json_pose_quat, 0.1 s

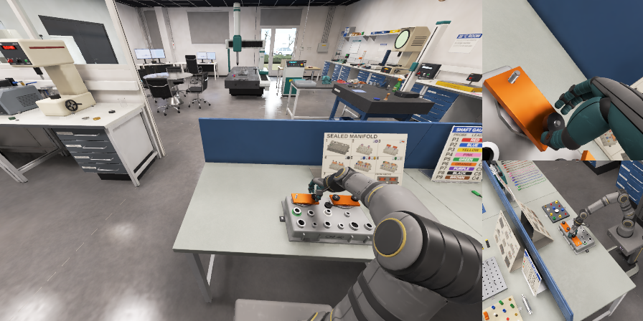R 524 -133 101, 0 0 -100, 99 14 0, 36, tips 13 13 105, 20 62 106, 6 62 105. Base. Camera 27 163 638, 81 4 -59, 5 -100 0
{"arm": {"position": [0.524, -0.133, 0.101], "rotation": [0.000, -0.657, -0.754, 0.002], "gripper": 0.036, "thumb": [0.013, 0.013, 0.105], "index": [0.020, 0.062, 0.106], "middle": [0.006, 0.062, 0.105]}, "base": [0.000, 0.000, 0.000]}

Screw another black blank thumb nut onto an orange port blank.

{"arm": {"position": [0.520, -0.133, 0.101], "gripper": 0.030, "thumb": [0.013, 0.014, 0.105], "index": [0.020, 0.056, 0.106], "middle": [0.006, 0.056, 0.105]}}
